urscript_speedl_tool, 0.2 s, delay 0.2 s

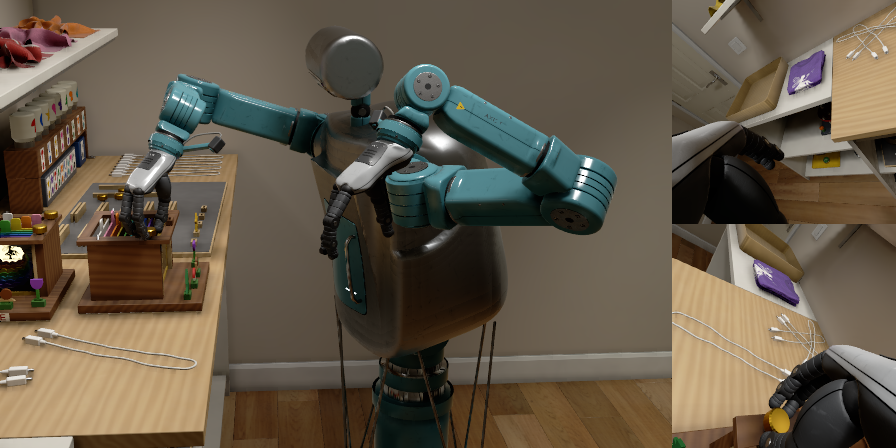R -327 484 1529, 0 100 1, -61 1 -79, 23, tips 15 29 124, 24 66 125, 6 67 125. L 34 392 1200, 0 100 0, 73 0 69, 96, tips 15 12 123, 21 -106 124, 4 -106 125. Base. Camera 638, 0 30 96, 100 -1 0

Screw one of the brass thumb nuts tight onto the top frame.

speedl(in_tool([0.002, -0.002, 0.004, 0.04, 0.00, 1.83]), a=5) # right
rq_move(246) # right
set_thumb([0.001, 0.051, -0.014]) # right
set_index([-0.004, -0.021, -0.009]) # right
set_middle([0.000, -0.012, -0.009]) # right
speedl(in_tool([0.000, 0.000, 0.000, 0.00, 0.00, 0.00]), a=5) # left
rq_move(0) # left
set_thumb([0.000, 0.000, 0.000]) # left
set_index([0.000, 0.000, 0.000]) # left
set_middle([0.000, 0.000, 0.000]) # left
set_base([0.000, 0.000, 0.00])
